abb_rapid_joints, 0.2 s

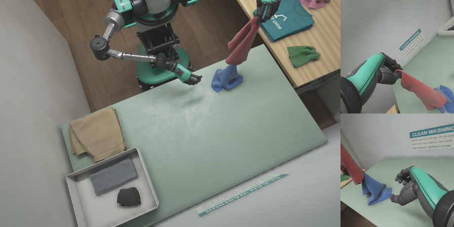R joints 115 45 -96 106 67 -26 87, 609 35 177, 5 77 -63, 98 9 18, 45, tips 15 17 124, 21 77 125, 4 77 125, -13 77 121, -27 80 110. L joints 132 44 -53 65 78 -90 5, 614 289 486, 35 -11 -93, -89 27 -36, 0, tips 17 -44 123, 25 -58 127, 4 -53 125, -13 -48 121, -28 -50 110. Torso joints 135. Base. Camera 1059 -291 1206, -27 9 -96, 38 92 -2
T_ROB_R: MoveAbsJ [115.3,44.8,-96.0,105.7,67.0,-25.6,87.5], vmax, fine, tool0;
T_ROB_R: g_MoveTo 45.0;
T_ROB_R: Set_thumb [14.5,17.0,124.2];
T_ROB_R: Set_index [21.1,76.8,125.2];
T_ROB_R: Set_middle [4.1,77.1,125.3];
T_ROB_R: Set_ring [-12.8,77.3,121.5];
T_ROB_R: Set_little [-27.0,80.0,109.6];
T_ROB_L: MoveAbsJ [132.0,43.6,-53.1,65.4,78.1,-89.6,5.2], vmax, fine, tool0;
T_ROB_L: g_MoveTo 0.0;
T_ROB_L: Set_thumb [16.8,-44.5,122.9];
T_ROB_L: Set_index [25.1,-57.8,127.0];
T_ROB_L: Set_middle [3.7,-53.2,125.1];
T_ROB_L: Set_ring [-12.6,-48.2,121.5];
T_ROB_L: Set_little [-27.7,-50.3,109.6];
Set_torso [135.2];
Set_base [0.0,0.0,0.0];

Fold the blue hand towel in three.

T_ROB_R: MoveAbsJ [114.2,46.3,-96.4,106.0,68.8,-23.3,85.5], vmax, fine, tool0;
T_ROB_R: g_MoveTo 45.1;
T_ROB_R: Set_thumb [14.6,17.6,124.2];
T_ROB_R: Set_index [21.0,77.0,125.2];
T_ROB_R: Set_middle [4.1,77.2,125.3];
T_ROB_R: Set_ring [-12.7,77.5,121.5];
T_ROB_R: Set_little [-27.0,80.2,109.5];
T_ROB_L: MoveAbsJ [133.0,42.7,-52.0,65.5,77.0,-87.5,6.1], vmax, fine, tool0;
T_ROB_L: Set_thumb [19.4,-74.2,106.1];
T_ROB_L: Set_index [19.5,-35.5,117.0];
T_ROB_L: Set_middle [4.4,-44.5,120.8];
T_ROB_L: Set_ring [-12.6,-48.6,121.5];
T_ROB_L: Set_little [-27.6,-50.8,109.7];
Set_base [-0.1,0.0,0.0];
